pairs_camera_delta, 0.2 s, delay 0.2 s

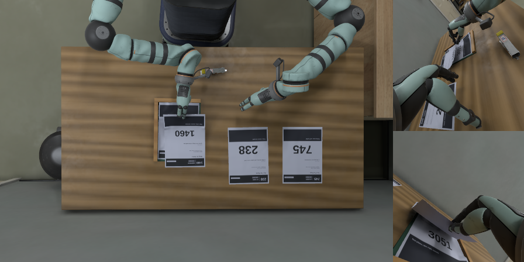R -46 -54 1248, -7 68 73, -17 71 -68, 0, tips 13 32 105, 14 43 106, 6 37 60. L 200 -111 1229, -2 -1 100, 86 -51 2, 81, tips 13 11 103, 18 -89 104, 3 -89 105. Base. Camera 1313, 2 1 -100

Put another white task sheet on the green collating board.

R: position x=-1 y=-5 z=+7 rotation rx=-0.7 ry=-0.1 rz=+0.5 thumb thumb_x=+1 thumb_y=+6 thumb_z=-2 index index_x=+1 index_y=-4 index_z=-1 middle middle_x=+0 middle_y=+0 middle_z=+0 | L: position x=+0 y=+0 z=+0 rotation rx=+0.0 ry=+0.1 rz=+0.0 thumb thumb_x=+0 thumb_y=+0 thumb_z=+1 index index_x=+1 index_y=+0 index_z=+0 middle middle_x=+0 middle_y=+0 middle_z=+0 | base forward=+0 left=+0 turn_left=+0.0
